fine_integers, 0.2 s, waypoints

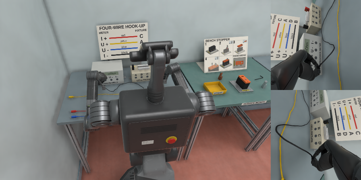R 571 -208 100, 38 -35 -86, 67 74 0, 2, tips 15 34 124, 16 56 125, 7 45 63, -10 43 56, -22 42 51. L 572 294 98, 40 36 -84, -67 74 0, 1, tips 15 -35 124, 16 -58 125, 7 -45 63, -10 -43 56, -22 -42 51. Base. Camera -481 127 892, 76 -8 -65, -12 -99 -2
57114,-20832,10040,9435,24452,-2624,190,1506,3361,12413,1628,5613,12546,656,4489,6338,-1015,4271,5638,-2212,4178,5121,57162,29420,9778,-9380,24183,2723,136,1523,-3532,12393,1600,-5816,12519,664,-4519,6331,-1010,-4287,5626,-2220,-4185,5123,0,0,0

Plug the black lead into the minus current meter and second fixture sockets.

57248,-15468,10977,6135,25361,-1670,0,1697,4819,11924,1849,4276,12027,654,4485,6294,-1028,4268,5631,-2181,4177,5123,57171,25153,10816,-6175,25067,1738,27,1653,-4751,11996,1801,-4595,12093,663,-4518,6249,-1027,-4264,5614,-2202,-4174,5089,-7,-29,-1
